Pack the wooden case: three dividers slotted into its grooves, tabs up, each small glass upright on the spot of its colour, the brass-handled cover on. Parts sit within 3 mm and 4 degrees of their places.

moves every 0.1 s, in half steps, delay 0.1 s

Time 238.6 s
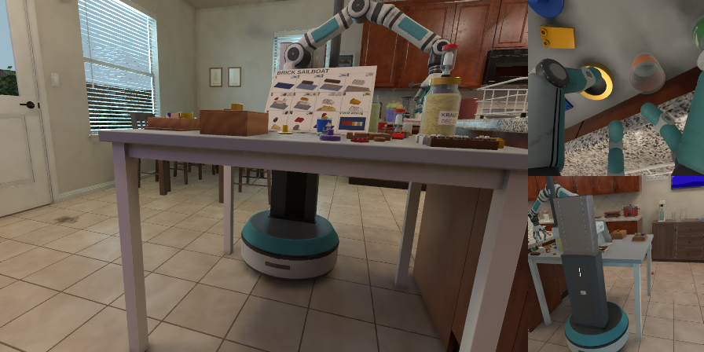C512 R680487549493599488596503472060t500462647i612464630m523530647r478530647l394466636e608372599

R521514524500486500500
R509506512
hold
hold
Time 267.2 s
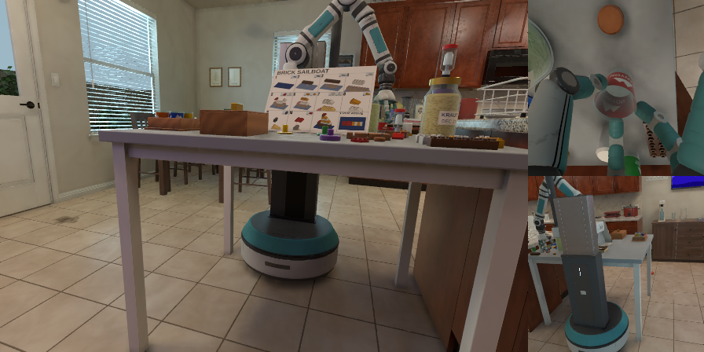C512 R649498596496599487600504505044t500471647i613463629m517523647r482526647l387463629e597350620

Rt500509497i498501502m499498498r504494498l503501502
Rt500513496i494502505m497496497r506492497l506502505
Rt500511496r505492497l506502505
R498496501t500509497i494502505l506502505
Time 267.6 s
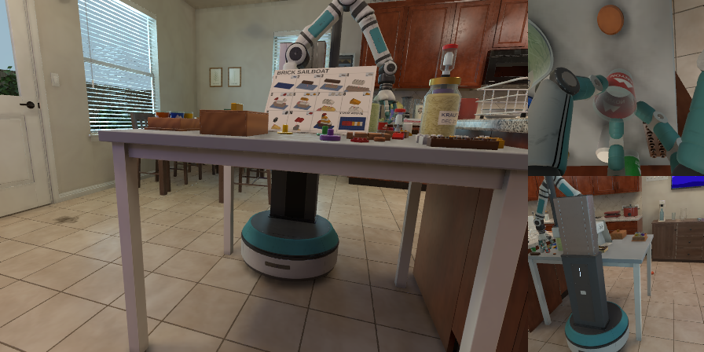C512 R649498596496599487600504505042t500473647i610464632m517523646r482525647l391465632e597350620

R497482499t500507497i494502505r504492497l506502505
R496462499500496500500i494502505l506502505
R489430498501484502500i494502504l506502504
R480404499499470504500t500508497i494502504l506502504
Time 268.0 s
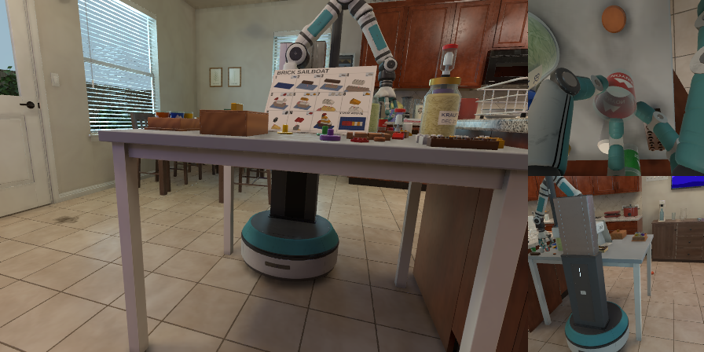C512 R648493596496599487600505508042t500473647i603467637m517523646r482525647l397467637e595348620

R466388500500454506500t500509497i493502504r505492497l507502504
R452384502503444508500t500510496i493502504m496494498r506491497l507502504
R442386504503446509500i493502504m496494497r506490496l507502504
R437390502503452509500i494502503l507502504
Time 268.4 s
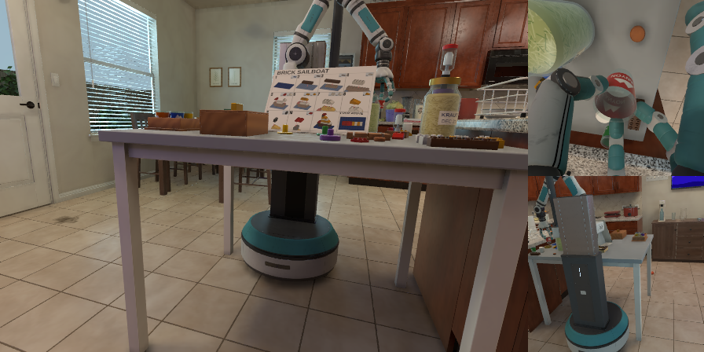C512 R639466596497599487588509546041t500473647i594469642m517523646r482525647l406470643e570333627

R433394492503456508500i495502503
R432402478503460508500
R435422449503466508500
R437440421500472506500
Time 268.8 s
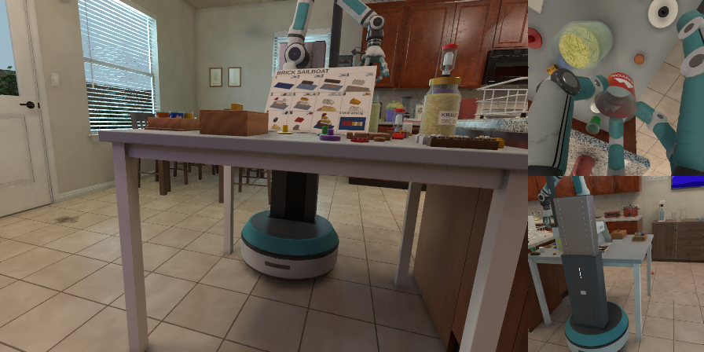C512 R624445591496599488570512571041t500473647i590471645m517523646r482525647l411471645e548328633

R438450405499476504500
R435450402501480504500
R428444407501480504500
R425440415499480504500
